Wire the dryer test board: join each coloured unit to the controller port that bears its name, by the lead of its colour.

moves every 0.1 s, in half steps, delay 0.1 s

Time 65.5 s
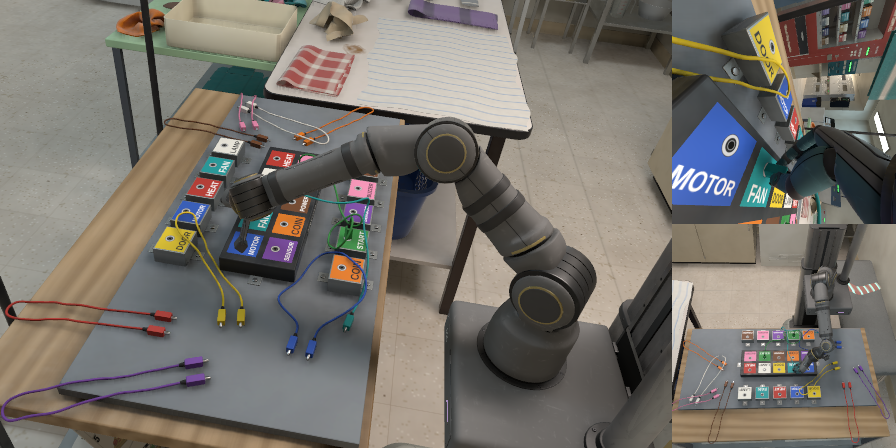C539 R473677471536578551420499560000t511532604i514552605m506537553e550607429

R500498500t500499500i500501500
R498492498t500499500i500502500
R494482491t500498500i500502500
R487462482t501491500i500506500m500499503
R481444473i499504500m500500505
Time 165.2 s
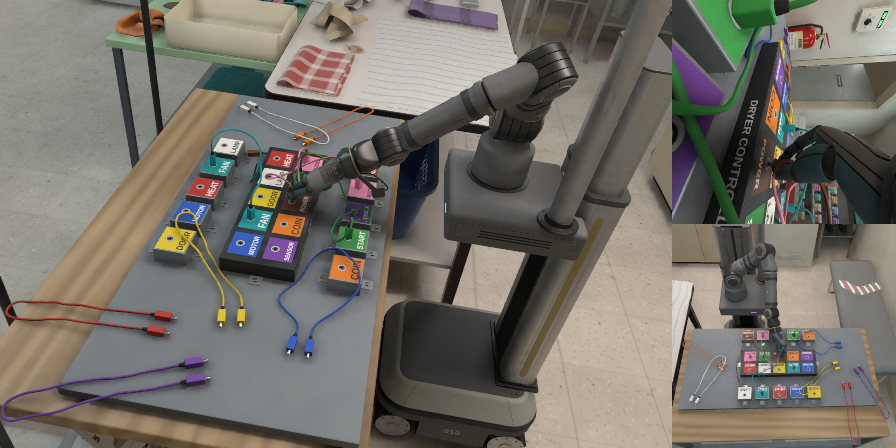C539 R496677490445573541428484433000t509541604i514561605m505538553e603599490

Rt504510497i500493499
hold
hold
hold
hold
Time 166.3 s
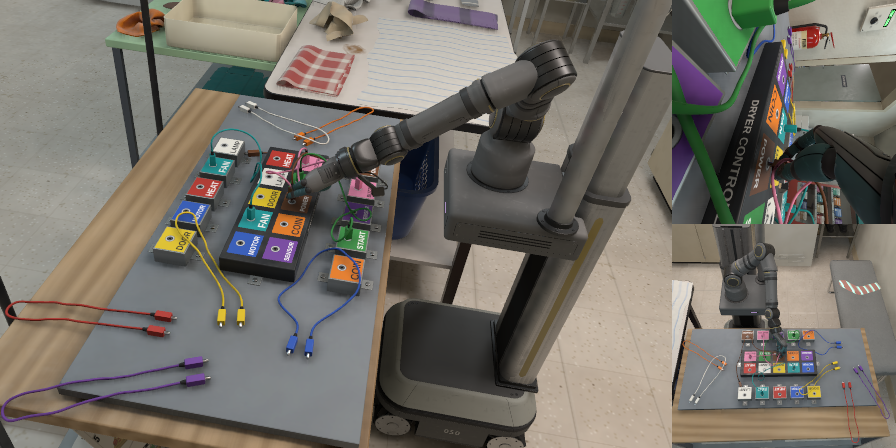C539 R496677490447573543428487432000t510541604i513561605m505539553e602599491

R498504500t504513495
R500506500
hold
R500506502
hold
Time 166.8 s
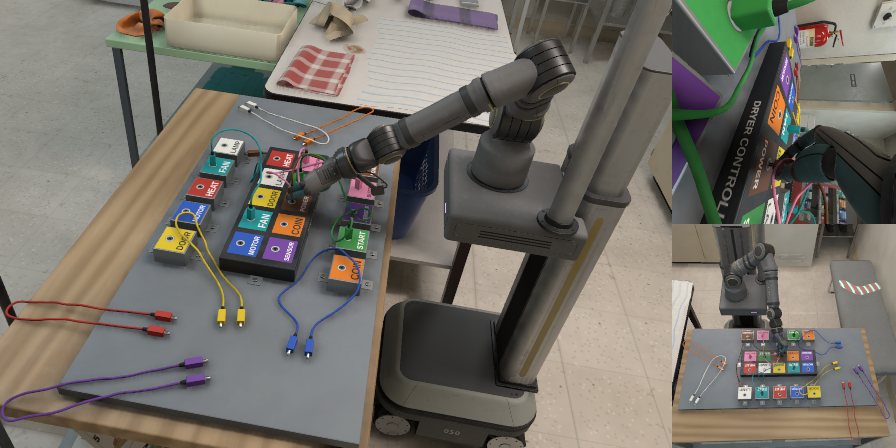C539 R496677490450574546427492432000t510541604i513561605m505538553e602599491

R499506504
hold
hold
R501510504t505520491i502482495
R503516504502498498500t506526487i503476492
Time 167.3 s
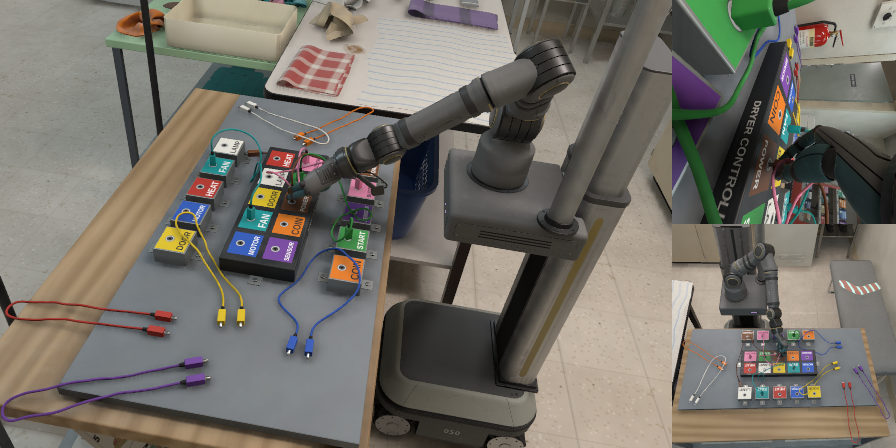C539 R496677490450574546427492432000t510541604i513561605m505538553e602599491

R505518505502496498500t507527486i504475492
R505520505502492498500
R505520507502484498500i503475492
R504520510502476498500
R502520512502468498500
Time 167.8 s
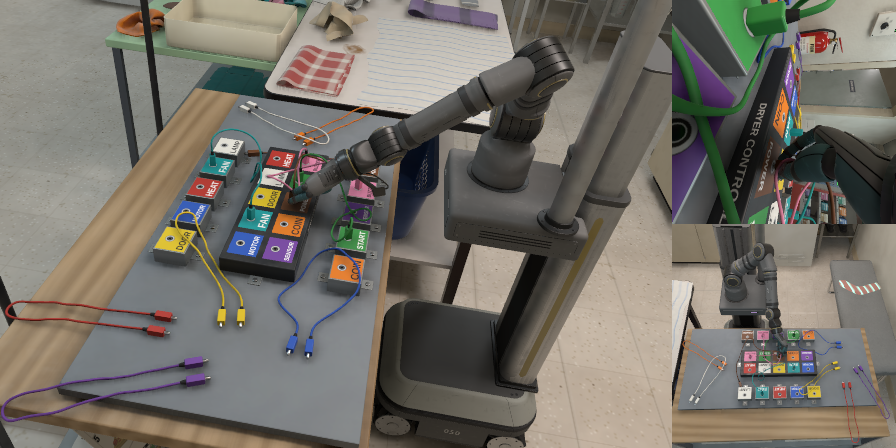C539 R496678490447574543431492428000t507543603i513561605m505539553e601598492

R502518514502464498500
R500518514501462496500
R500518512501462496500
R499512508501472496500
R499508504
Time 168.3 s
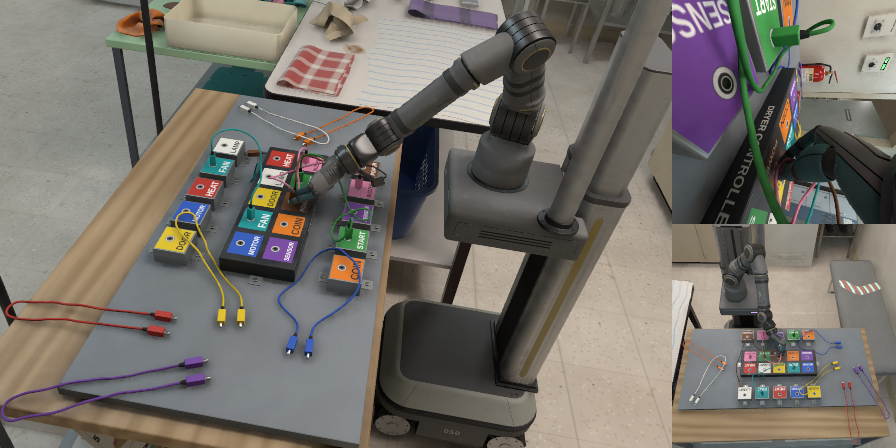C539 R496679490438573528450491414000t507543603i512561605m505539553e594592503

R498506502
hold
hold
hold
R498504502t508522489i504477493
R498502500t506505497i502485497m500500502
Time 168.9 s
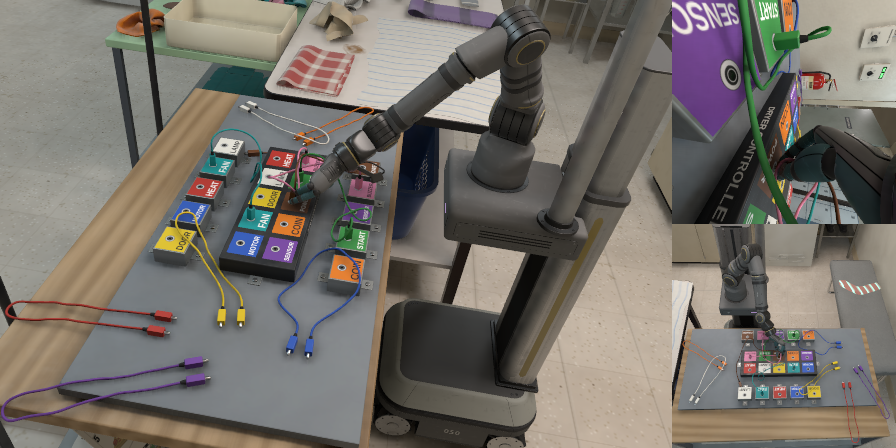C539 R496679490437574526454492411000t507542603i512561605m505539553e592591507

R498502498t505485501i501495500m500496506
R498502498t505478501i501499500m500498506
R498500500t505478500
R498494500502500500500t503482499m500500502
R496490499504500499500t503487499m500500504
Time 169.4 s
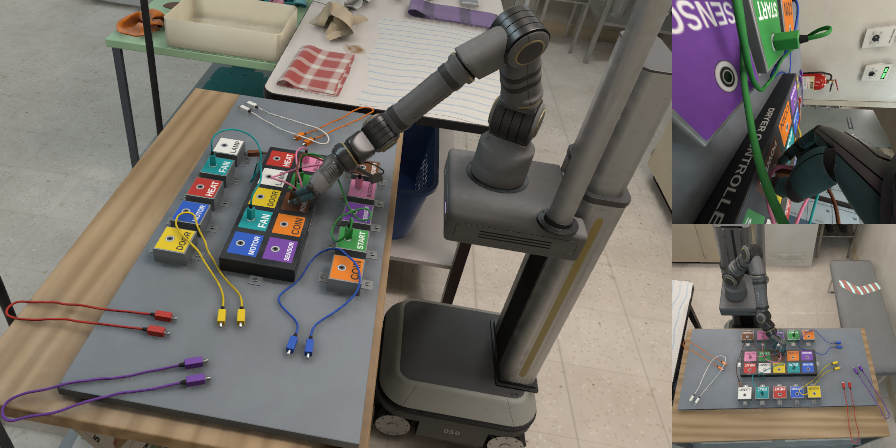C539 R496679490438574526454493411011t511524604i513559605m505536559e592591507

R495484497506500497500
R495478497506500497500t500500501
R495476497506500497500t499505501
R495476497506500497500t499506501
R496478499506500497500t499505500
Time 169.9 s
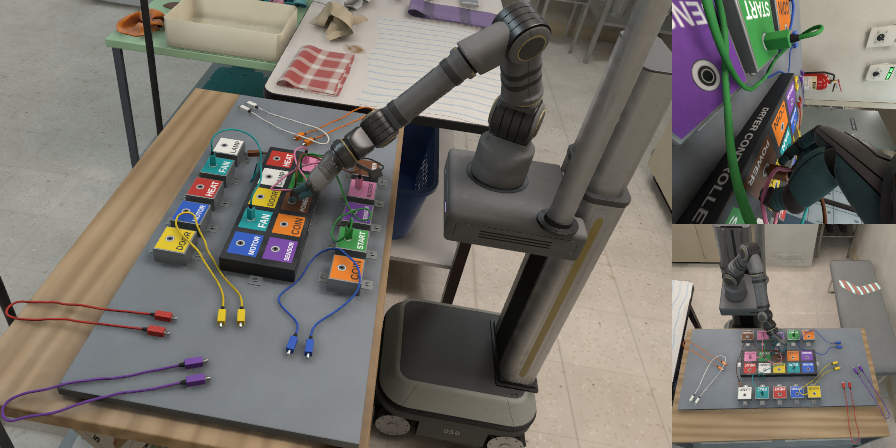C539 R495676489439574528454497411021t514515604i513560605m505536562e593589509

R496482501506500497500
R498486500
hold
hold
hold
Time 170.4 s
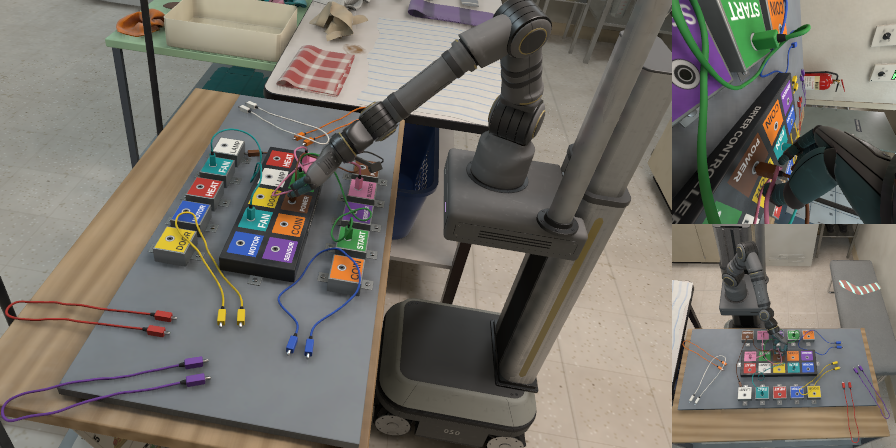C539 R495672488440574531454500411016t513519604i513560605m505536562e593588512

hold
R496504503500500498500t500499500i500501500
R494508503497500496500t500506499i500494499m500500499
R492514503497498494500t500501500i500499500m500501500
R492514501495498495500t500504500i500496500
Rt501513497i501488497m500500498
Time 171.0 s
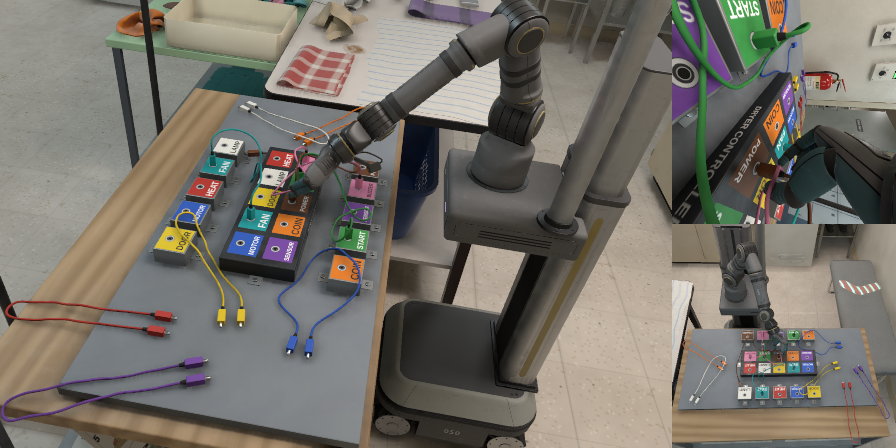C539 R494673488441575530454500411012t513522604i513557605m505536562e592588513

R496506503t500502500i500498500m500499500
Rt500495501i500504501m500500501
Rt500492502i499508502
Rt500495501i499504501
hold
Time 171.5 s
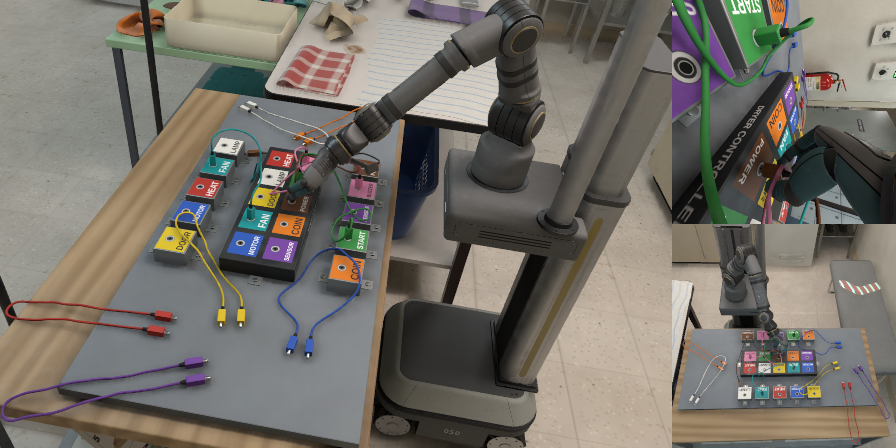C539 R493675488442576529455500411012t513522604i513557605m505537562e590589513

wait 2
Rt500504500i500496500
Rt500506500i500494500
Rt500506500i500494500
Rt500505500i501494500
Rt500505500i501494500
